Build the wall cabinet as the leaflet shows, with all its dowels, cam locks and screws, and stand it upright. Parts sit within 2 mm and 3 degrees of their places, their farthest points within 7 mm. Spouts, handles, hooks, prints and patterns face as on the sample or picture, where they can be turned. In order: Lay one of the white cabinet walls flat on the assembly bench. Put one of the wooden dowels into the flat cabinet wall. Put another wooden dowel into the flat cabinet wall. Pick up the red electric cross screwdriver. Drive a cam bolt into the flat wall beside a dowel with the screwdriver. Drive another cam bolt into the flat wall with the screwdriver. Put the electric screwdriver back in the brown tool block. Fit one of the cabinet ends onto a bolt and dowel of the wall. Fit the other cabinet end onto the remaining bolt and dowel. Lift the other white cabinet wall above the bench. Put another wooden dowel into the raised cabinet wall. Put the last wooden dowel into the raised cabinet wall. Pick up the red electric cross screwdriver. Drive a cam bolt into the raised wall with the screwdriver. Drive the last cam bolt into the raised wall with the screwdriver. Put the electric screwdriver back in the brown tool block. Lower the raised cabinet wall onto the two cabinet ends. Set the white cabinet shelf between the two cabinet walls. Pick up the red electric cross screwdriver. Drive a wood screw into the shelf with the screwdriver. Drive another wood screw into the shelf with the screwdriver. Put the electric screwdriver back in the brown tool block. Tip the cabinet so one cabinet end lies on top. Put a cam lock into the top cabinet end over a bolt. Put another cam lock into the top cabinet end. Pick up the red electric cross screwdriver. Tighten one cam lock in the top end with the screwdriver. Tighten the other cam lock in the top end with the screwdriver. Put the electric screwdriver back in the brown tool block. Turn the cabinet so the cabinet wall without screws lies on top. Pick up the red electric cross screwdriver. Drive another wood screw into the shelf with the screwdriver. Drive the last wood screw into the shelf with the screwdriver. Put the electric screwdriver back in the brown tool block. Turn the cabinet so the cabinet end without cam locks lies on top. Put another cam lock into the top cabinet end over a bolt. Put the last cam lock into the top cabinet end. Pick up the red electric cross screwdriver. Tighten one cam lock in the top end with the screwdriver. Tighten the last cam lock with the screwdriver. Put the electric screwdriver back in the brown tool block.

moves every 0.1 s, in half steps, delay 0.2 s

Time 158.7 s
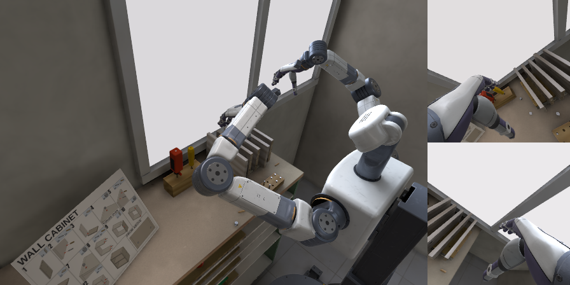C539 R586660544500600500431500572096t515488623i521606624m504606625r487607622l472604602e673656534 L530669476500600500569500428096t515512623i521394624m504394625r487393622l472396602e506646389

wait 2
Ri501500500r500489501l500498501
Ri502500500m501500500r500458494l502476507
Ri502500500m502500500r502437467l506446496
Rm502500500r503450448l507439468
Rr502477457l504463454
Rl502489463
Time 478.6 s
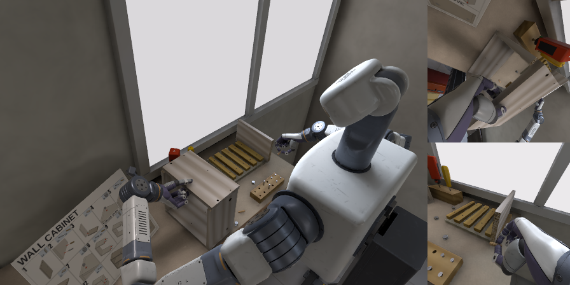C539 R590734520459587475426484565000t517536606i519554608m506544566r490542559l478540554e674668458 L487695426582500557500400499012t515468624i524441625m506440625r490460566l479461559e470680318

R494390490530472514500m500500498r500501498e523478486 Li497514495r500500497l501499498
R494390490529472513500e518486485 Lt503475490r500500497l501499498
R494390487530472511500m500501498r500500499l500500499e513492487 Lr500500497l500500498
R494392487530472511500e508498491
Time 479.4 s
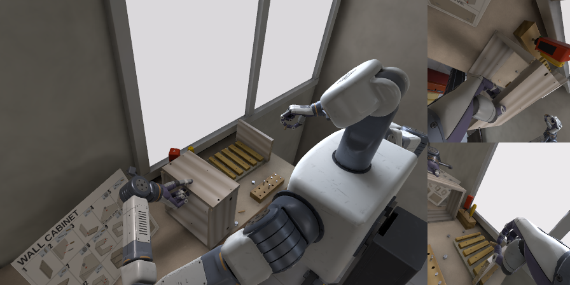C539 R588691515450586494415452520000t518536606i519554608m506545563r490543556l478541551e683660453 L487695426582500557500400499010t515466624i523441625m505441625r490460558l479460553e470680318

R453464435529472513500e494524490
R446482423530472514500e493528485
R440494412530472511500 Lt503475490r500498499l500499500
R437500409530472511500
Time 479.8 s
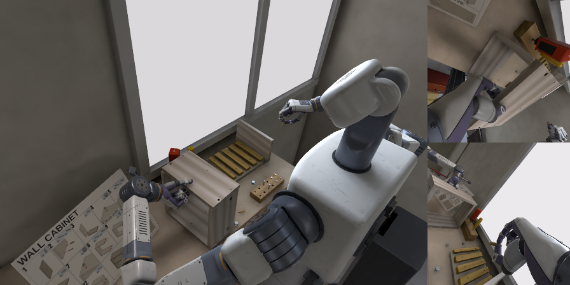C539 R580681505444583501418444493000t518536606i519554608m506545563r490543556l478541551e682663451 L487695426582500557500400499010t515466624i523441625m505441625r490459556l478459551e470680318

R437500409529472513500e488528495
R437502409529472513500e484526500
R437502409529472513500e481522505
R436502408530472514500e476522509
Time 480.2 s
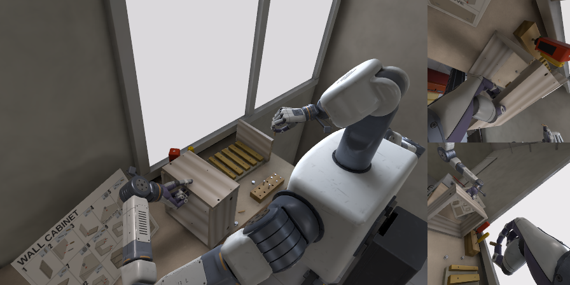C539 R567680487437577506426442466000t518536606i519554608m506545562r490543556l478541551e680669449 L487695426582500557500400499010t515466624i523441625m505441625r490457556l478458551e470680318

R436502408530472514500
R437502409530472511500
R437502412530472511500
R437502412529472513500
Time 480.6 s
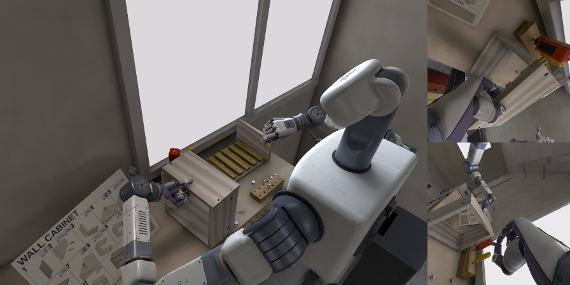C539 R554681469429570509440446441000t518536606i519554608m506545562r490543556l478541551e676673451 L487695426582500557500400499010t515466624i523441625m505441625r490457556l478458551e470680318

R436502410529472513500
R434502409529470513500
R436502410530470511500
R437502412530472511500
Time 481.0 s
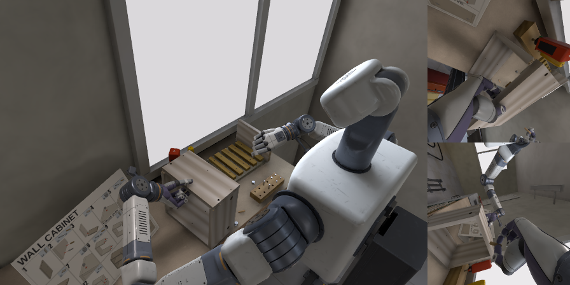C539 R542681452422562508457456421000t518536606i519554608m506545562r490543556l478541551e667679456 L487695426582500557500400499010t515466624i523441625m505441625r490457556l478458551e470680318

R437502412530472511500
R436500410529472513500
R436500410529472513500
R436502410530472511500
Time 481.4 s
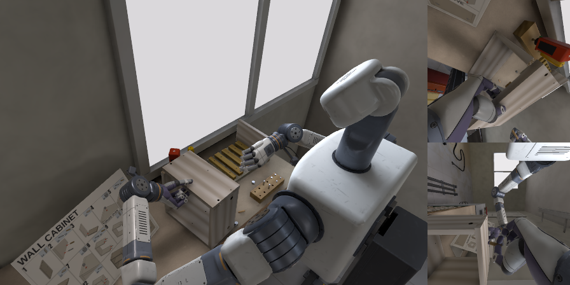C539 R529681434416554504477471407000t518536606i519554608m506545562r490543556l478541551e651687460 L487695426582500557500400499010t515466624i523441625m505441625r490457556l478458551e470680318

R436504410530472511500
R437506412529472510500 Lt502475489m500511495
R449516426523476509500
R467530452515484506500
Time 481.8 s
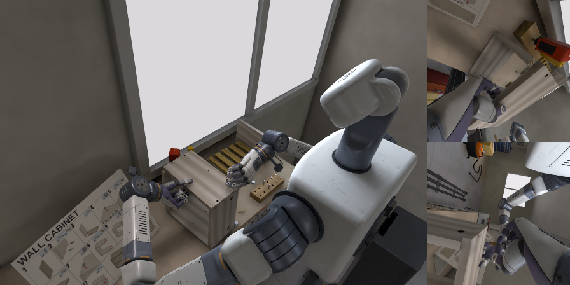C539 R516681416412547498496490401000t518536606i519554608m506545562r490543556l478541551e629694461 L487695426582500557500400499010t514466624i523441626m505441625r490457556l478458551e470680318

R486534477508492504500
R498522494
hold
hold
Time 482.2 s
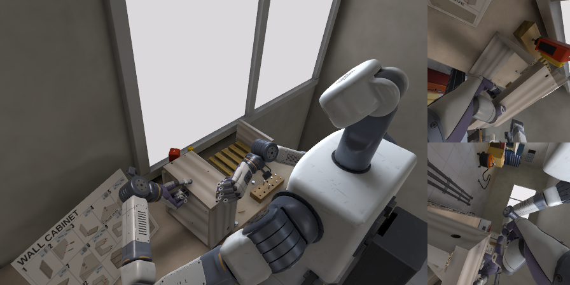C539 R510686407410544494506501400000t518536606i519554608m506545562r490543556l478541551e618697459 L486695426582500557500400499010t514466624i523441626m506441625r490457556l478458551e470680318

hold
R499504493 L500504500
R500506487 L500506500
R499508490 L500510500
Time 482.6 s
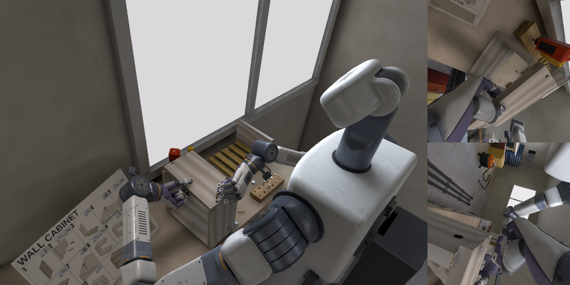C539 R510686407410544494507500400000t518536606i519554608m506545562r490543556l478541551e618697459 L487695426582500557500400499010t514466624i523441626m506441625r490457556l478458551e470680318

L500510500
R498504501e501506492 L500512500t502473489i499512495m500508496
L499514498
L499514498
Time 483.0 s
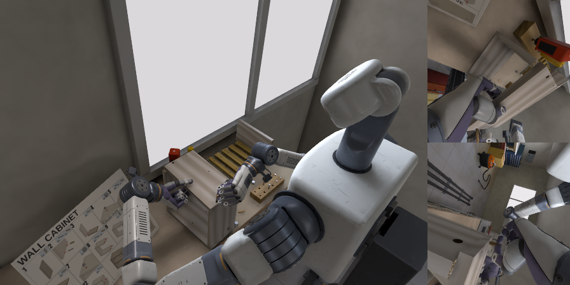C539 R510688406410544494507500400000t518536606i519554608m506545562r490543556l478541551e618698458 L487695426582499557500400498010t514468624i523443625m506442624r490457556l478458551e470680318

hold
Li498509496m499506497
hold
hold
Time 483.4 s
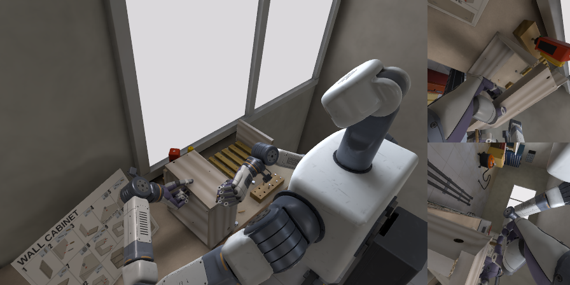C539 R510688405410544494506500400000t518536606i519554608m506545562r490543556l478541551e618699457 L487696426582499557500400498011t514469624i524443625m506443624r490457556l478458551e470681319

hold
Lm500506498
R494502499
hold
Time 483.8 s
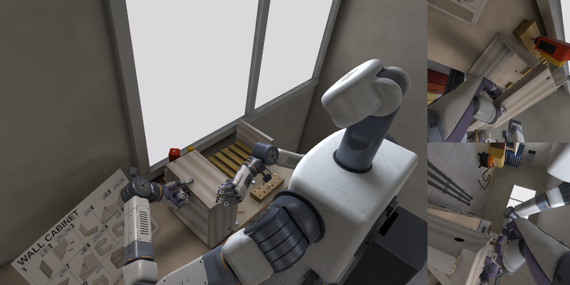C539 R510688406410544494506500400000t518536606i519554608m506545562r490543556l478541551e618699457 L487696427582499557500400498011t514469624i523443625m505443624r490457556l478458551e470681319

L493512495
Lm500505497
hold
hold
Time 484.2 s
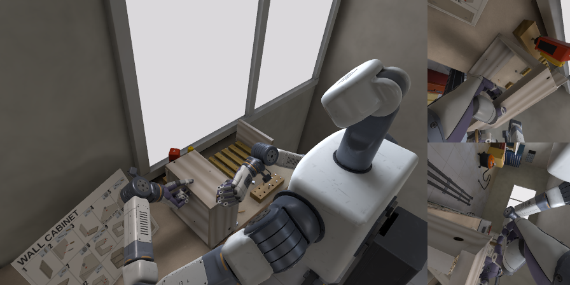C539 R510688405410544494507500400000t518536606i519554608m506545562r490543556l478541551e618699457 L487696426582499557500400498011t514469624i523444624m505443624r490457556l478458551e470681319

R497502500
hold
R497502500
hold
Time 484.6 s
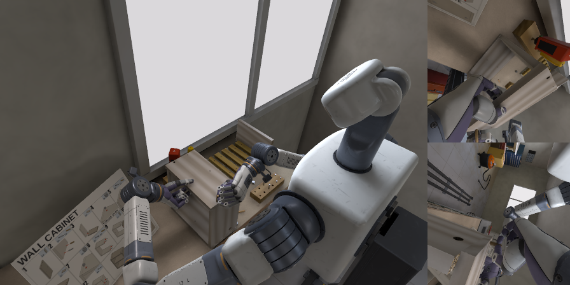C539 R510688405410544494507500400000t518536606i519554608m506545562r490543556l478541551e618699457 L487696426582499557500400498011t514469624i523444624m506443624r490457556l478458551e470681319

Lm500505498
R496504501
Lt502470488
hold
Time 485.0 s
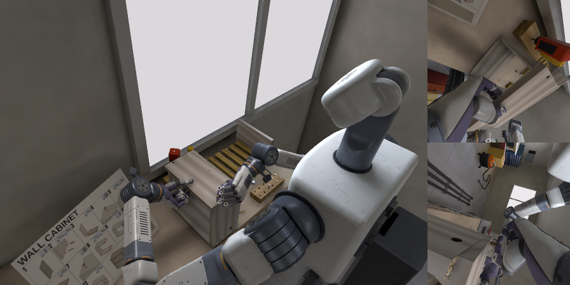C539 R510688405410544494507500400000t518536606i519554608m506545562r490543556l478541551e618699457 L487696426582499557500400498011t514469624i523444624m506443624r490457556l478458551e470681319

R497502500
hold
hold
hold
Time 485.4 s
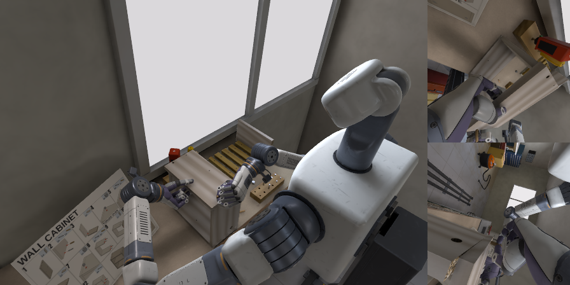C539 R510688405410544494507500400000t518536606i519554608m506545562r490543556l478541551e618699457 L487696426582499557500400498011t514469624i523444624m506443624r490457556l478458551e470681319

hold
R497504500
hold
hold
hold
